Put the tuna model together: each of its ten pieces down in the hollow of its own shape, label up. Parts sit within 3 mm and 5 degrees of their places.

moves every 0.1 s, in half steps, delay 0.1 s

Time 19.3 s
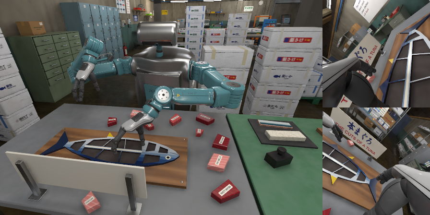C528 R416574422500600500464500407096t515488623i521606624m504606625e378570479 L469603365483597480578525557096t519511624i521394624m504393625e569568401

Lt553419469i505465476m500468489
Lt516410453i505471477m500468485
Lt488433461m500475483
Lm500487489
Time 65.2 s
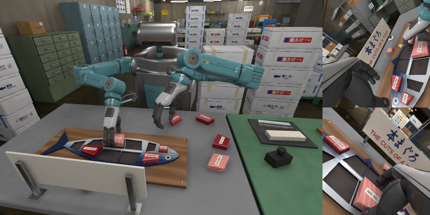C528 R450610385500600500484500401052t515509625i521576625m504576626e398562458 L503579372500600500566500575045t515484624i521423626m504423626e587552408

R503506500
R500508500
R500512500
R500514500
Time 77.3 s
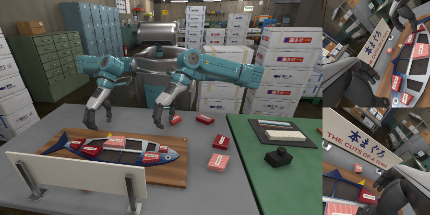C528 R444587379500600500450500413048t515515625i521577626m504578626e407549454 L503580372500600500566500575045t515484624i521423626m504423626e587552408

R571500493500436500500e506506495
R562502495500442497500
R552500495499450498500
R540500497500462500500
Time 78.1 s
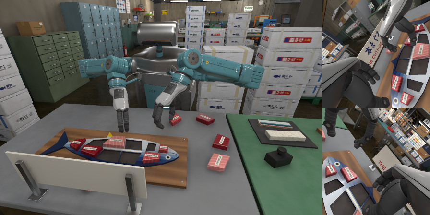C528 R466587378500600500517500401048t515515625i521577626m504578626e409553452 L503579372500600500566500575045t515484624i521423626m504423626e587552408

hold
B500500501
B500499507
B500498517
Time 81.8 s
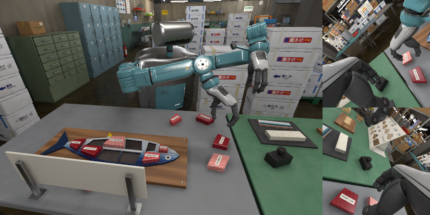C528 R559587385500600500575500434050t515514625i521579626m504579626e469553407 L592562405500600500504500600045t515484624i521423626m504423626e631545483

R518500514500480500500t500487500i500513500m501513500
R527526519500472500500
R525560516500476500500m500504499
R515578509500484500500
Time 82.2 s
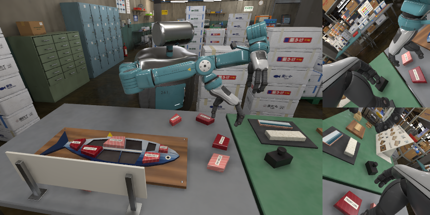C528 R563589388500600500584500446077t515501625i521593626m504593626e471554407 L592562405500600500504500600045t515484624i521423626m504423626e631545483

R505580504
R501568502
R501552502e493522498
R500538500
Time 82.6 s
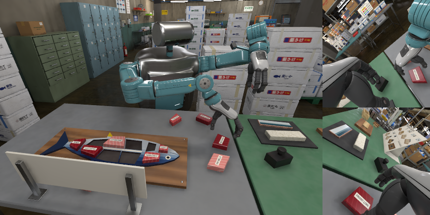C528 R564605389500600500587500451078t515500625i521593626m504594625e471564406 L592562405500600500504500600045t515484624i521423626m504423626e631545483

R500522500
hold
hold
hold
R500518500500498500500t500503500i500496500m500495501
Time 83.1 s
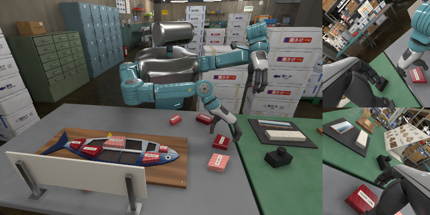C528 R564608389500600500587500450078t515500625i521593626m504594625e471566406 L592562405500600500504500600045t515484624i521423626m504423626e631545483

R500536500
R499542498t500503500m500495500
R500534500t500503500i500496500m500495500
R500518500t500503500m500495500
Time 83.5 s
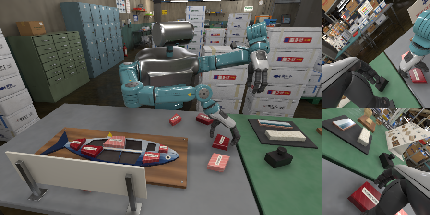C528 R564614389500600500587500451072t515503625i521589626m504589626e470569406 L592562405500600500504500600045t515484624i521423626m504423626e631545483

Rt500503500i500496500m500495500
Rt500503500i500496500m500495500
Rt500503500i500496500m500495500
Rt500503500i500496500m500495500
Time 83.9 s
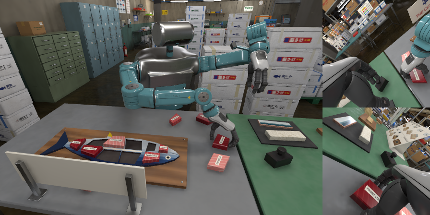C528 R564617389500600500587500451063t515506625i521585626m504583626e470570406 L592562405500600500504500600045t515484624i521423626m504423626e631545483

Rt500503500i500495500m500495500
Rt500504500m500494500
Ri500495500m500499500
Rt500499500i500495500
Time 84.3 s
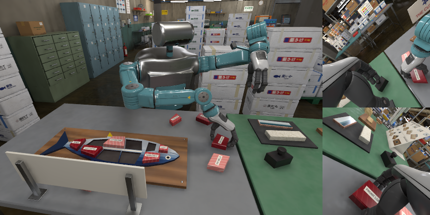C528 R564617389500600500587500451056t515508625i521580626m504578626e470570406 L592562405500600500504500600045t515484624i521423626m504423626e631545483

Ri500498500
Rt500504500i500498500m500496499
Rt500510499i500496499m500495499
Rt500513499i500494499
hold
Rt500512499i500493499m500494499
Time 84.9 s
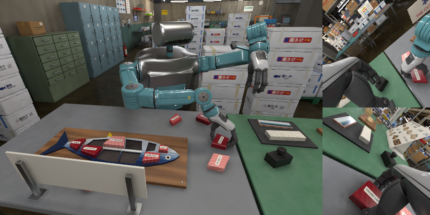C528 R564617389500600500587500451053t515509624i521577625m504577626e470571406 L592562405500600500504500600045t515484624i521423626m504423626e631545483

hold
Rt501512499
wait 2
R500480500t500511500
R497460500t500510500i500494499m500495499
R482438496500506500500t500509500
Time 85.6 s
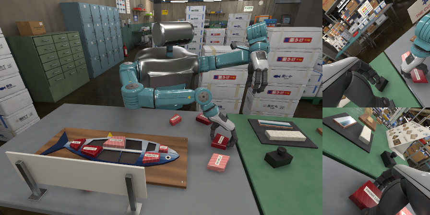C528 R564616388500600500587500451053t516509624i521577625m504576626e470570406 L592562405500600500504500600045t515484624i521423626m504423626e631545483

R463430491500514500500i500495499m501496499e468456494
R430442481500524500500e440460491 L500500500
R400462476500534500500t500509500i499496500e417474491
R384482471500538500500m500496499e404488493
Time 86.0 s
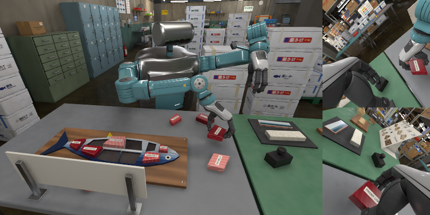C528 R556603387500600500582500443053t515508625i521576625m504576626e463562405 L592562405500600499504501600045t515484624i521423626m504423626e631545483

R382492468501540502500e402492500
R380498469501540502500e408496505
R381500471501542502500e410498511
R381502471501542502500e412500517
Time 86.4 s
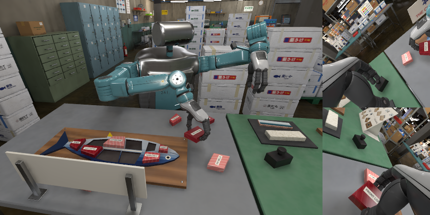C528 R532600380501600500563499422053t515509625i521577626m504576626e443561405 L592562405500600500504500600045t515484624i521423626m504423626e632545483

R380500469501540502500e416500522
R380500469501540502500e420500527
R380500469501540502500e425502530
R383500469500540500500e427504533
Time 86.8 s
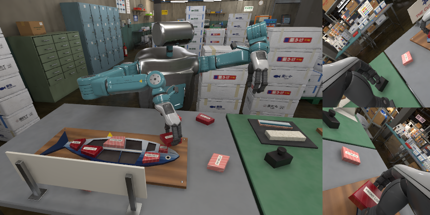C528 R506600374500600500537500407053t515509625i521577626m504576626e425561409 L592562405500600500504500600045t515484624i521423626m504423626e632545483

R387500471500540500500e437500533
R394502474501538502500
R403504476500534503500
R416510479500528503500
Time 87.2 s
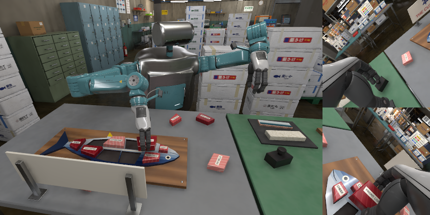C528 R482600368501600500509500400053t515509625i521577626m504576626e411561417 L592562405500600500504500600045t515484624i521423626m504423626e632545483

R433516481500524500500
R459526489500514500500
R482536496500506500500
R496532498
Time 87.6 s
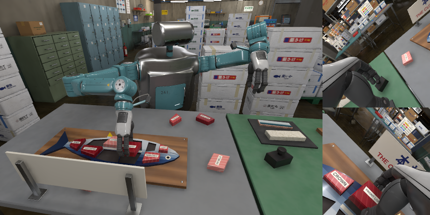C528 R468604364501600500492500400053t515509625i521577626m504576626e404564421 L592562405500600500504500600045t515484624i521423626m504423626e632545483

R500524500
R500512500
hold
hold
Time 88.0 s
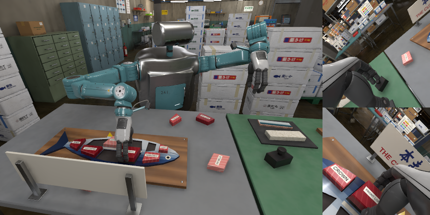C528 R467610364500600500491500400053t515509625i521577626m504576626e403566422 L592562405500600500504500600045t515484624i521423626m504423626e632545483

hold
R501500502
R501502502
R500508500
R502512499
R500514500
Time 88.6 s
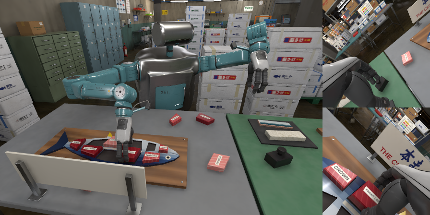C528 R467610364500600500491500400053t515509625i521577626m504576626e403566422 L592562405500600500504500600045t515484624i521423626m504423626e632545483

R500514500
hold
hold
R500500500
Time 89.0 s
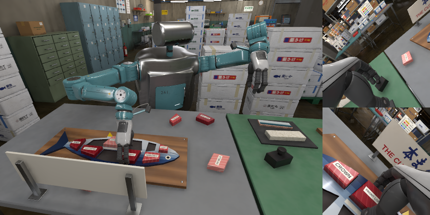C528 R467613364500600500491500400053t515509625i521577626m504576626e403567422 L592562405500600500504500600045t515484624i521423626m504423626e632545483

hold
Rt500506500i500497500m500497500
R501500502t500502500i500499500m500499500
R500500503t500499500i500501500m500501500
R501500504t500499500i500501500m500501500
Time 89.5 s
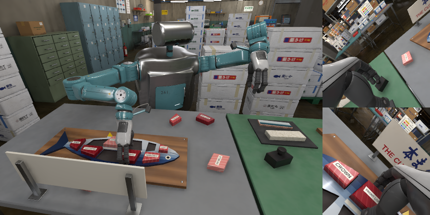C528 R468613364500600500491500400054t515508625i521577626m504577626e403567422 L592562405500600500504500600045t515484624i521423626m504423626e632545483

R501498504t500498500i500502500m500502500
R500480503t500497500i500502500m500502500
R504460505500496500500t500494500i500507500m500507500e500480500
R521448517500484500500t500490499i500514499m500514499e500476500
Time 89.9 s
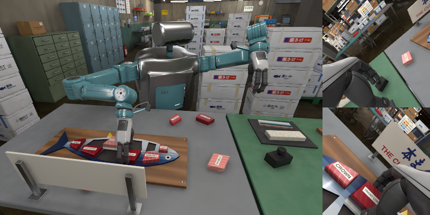C528 R468610365500600500491500400060t515506625i521580626m504580626e403566422 L592562405500600500504500600045t515484624i521423626m504423626e632545483

R544446534500468500500t500493499e502480499
R569460553500450500500t500497500e506488495
R584478566500438500500t500502500i500502500e511490491
R591492572501432502500
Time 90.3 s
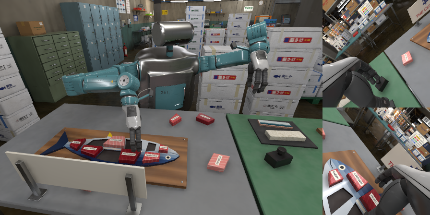C528 R478601373500600500519500402080t515498624i521593625m504593625e404562421 L592562405500600500504500600045t515484624i521423626m504423626e632545483

R592498573500430500500
R593500572502430499500
R593500572502432499500
R593500572502432499500e546496472
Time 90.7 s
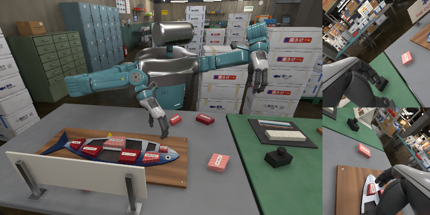C528 R498600388500600500564500423078t515501624i521593625m504593625e409562418 L592562405500600500504500600045t515484624i521423626m504423626e631545483

R592502573502430499500
R591500572500430500500
R592502570500432500500
R593500572502432499500
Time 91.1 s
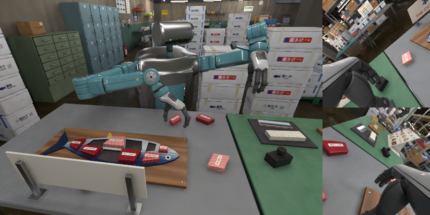C528 R517600404499600499593500464078t515501624i521593625m504593625e421562411 L592562405500600500504500600045t515484624i521423626m504423626e631545483

R592500573502430499500e592504472
R592500573502430499500e598504477
R592502570500432497500
R588504568499434498500
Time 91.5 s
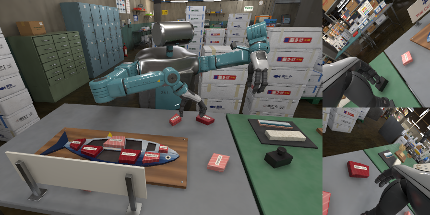C528 R537600419500600500599500515078t515501624i521593625m504593625e440563405 L592562405500600500504500600045t515484624i521423626m504423626e631545483

R583508565500438500500
R571518556500448500500
R557526544500458500500
R535532529499472498500
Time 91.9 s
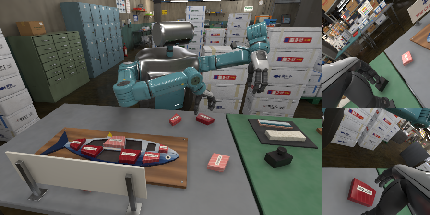C528 R553603432499600500584501554078t515501624i521593625m504593625e463567405 L592562405500600500504500600045t515484624i521423626m504423626e631545483

R518534514500486497500
R506522505
R501508502500498500500
hold
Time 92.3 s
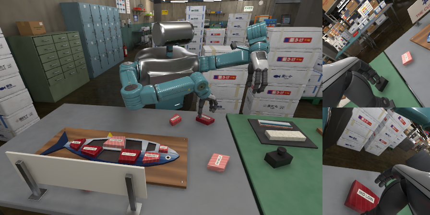C528 R557608435500600500579500562078t515501624i521593625m504593625e470571406 L592562405500600500504500600045t515484624i521423626m504423626e631545483

hold
R499518498t500504500i500497500m500497500e497502500
R500536500t500506500i500494500m500495500
R500540500t500506500m500495500
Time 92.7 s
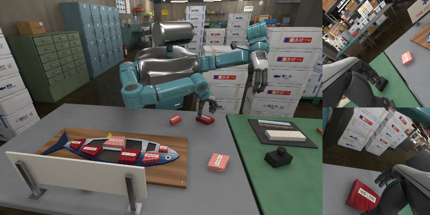C528 R557611435500600500578500562075t515502624i521592625m504592625e470571406 L592562405500600500504500600045t515484624i521423626m504423626e632545483

R500534500t500506500i500494500m500495500
R500520500t500505500i500494500m500495500
Rt500505500i500494500m500495500
Rt500505500i500495500m500495500
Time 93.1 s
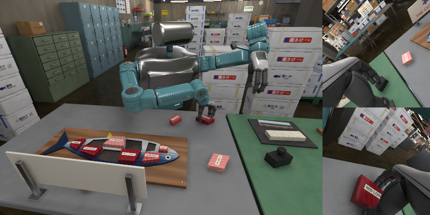C528 R557617435500600500578500562061t516509624i521584625m504585625e470575407 L592562405500600500504500600045t515484624i521423626m504423626e632545483

Rt500504500i500495500m500495500
Rt500504500i501500500m500495500
Rt500499500m500495500
Rt500504500i500498500m500501500
Rt500508500i499494500m500499500
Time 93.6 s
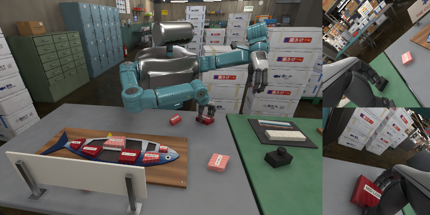C528 R557617435500600500578500562055t516511624i522582625m504580625e470575407 L592562405500600500504500600045t515484624i521423626m504423626e632545483

Rt500513499i499492499m500498499
Rt500511499
R500496500t500511499m500496499
R500480500t500510499i500493500
R499458498500502500500t500509499
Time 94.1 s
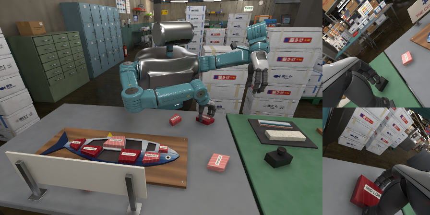C528 R557616435500600500578500562053t515513624i521580625m504581625e470575407 L592562405500600500504500600045t515484624i521423626m504423626e632545483

R485438491500510500500i500494500m500497500
R466430478500522500500
R437442461500542500500e412456484
R410464446500558500500e380462489
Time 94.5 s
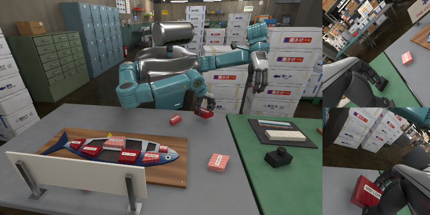C528 R552604432500600500585500553053t515513624i521580626m504581625e466569405 L592562405500600500504500600045t515484624i521423626m504423626e632545483

R397482438500566500500t501508499e366474500
R395494437500568500500e369482513
R397498438501570502500
R397498438503570500500
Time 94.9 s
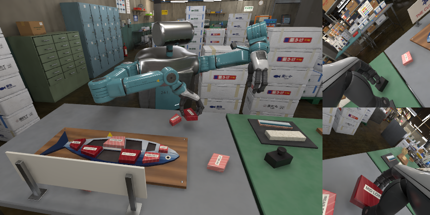C528 R531600419500600499600500507053t515513624i521580626m504581625e439563405 L592562405500600500504500600045t515484624i521423626m504423626e632545483

R397500438501568502500
R395500437501568502500
R397498438500568500500
R397500438500570500500e422494550
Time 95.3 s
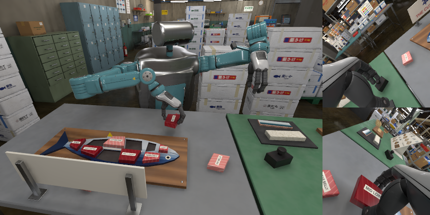C528 R509600406501600500591500458053t516513624i521580626m504581625e416562413 L592562405500600500504500600045t515484624i521423626m504423626e632545483

R395500437500570503500
R397498435500568503500
R398498437500568500500
R397500438500568500500
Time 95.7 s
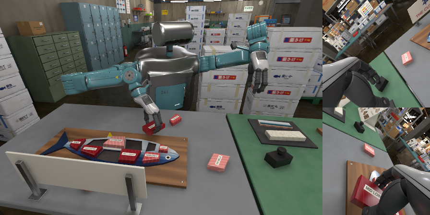C528 R487600392501600500559500419053t516513624i521580626m504581625e401562424 L592562405500600500504500600045t515484624i521423626m504423626e632545483

R397500438501568502500
R398500437500568503500
R406502441500564503500
R414502448501558502500
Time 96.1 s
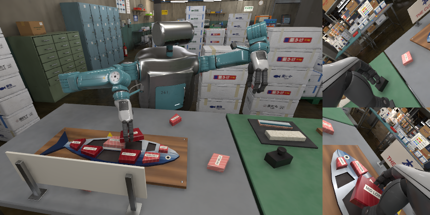C528 R465600379501600500513500401053t516513624i521580626m504581625e394563431 L592562405500600500504500600045t515484624i521423626m504423626e632545483

R426504453500550500500e495496506
R437508461498542501500
R451514469498532501500
R467522480500522503500t499508500
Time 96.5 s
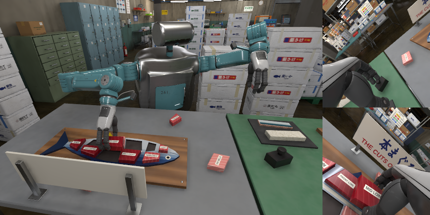C528 R450602370501600500478500402053t516513624i521580626m504581625e393563433 L592562405500600500504500600045t515484624i521423626m504423626e632545483

R484522489501512502500
R495520496500504500500
R500512500
hold
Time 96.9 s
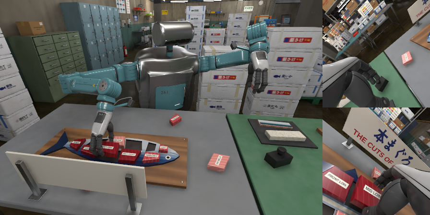C528 R446606368500600500470500405053t514512625i521580626m504581625e393564433 L592562405500600500504500600045t515484624i521423626m504423626e632545483

hold
R503502500500502500500
R502506499
R502512499500502500500
R502516499
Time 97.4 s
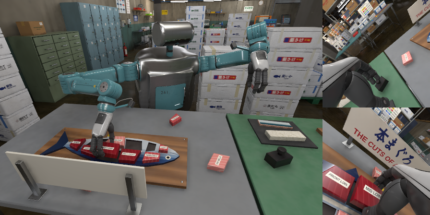C528 R447607368500600500469500405053t514512625i521580626m504581625e393565433 L592562405500600500504500600045t515484624i521423626m504423626e632545483

R501518502t501509499
R500518500
R500518500
R500516500
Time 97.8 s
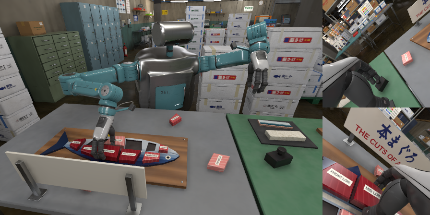C528 R447611368500600500469500405053t515513624i521580626m504581625e393566432 L592562405500600500504500600045t515484624i521423626m504423626e632545483

R500510500
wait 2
R500502500t501506500i500496500m500498500
Rt500502500i500499500m500499500
Rt500499500i500501500m500501500
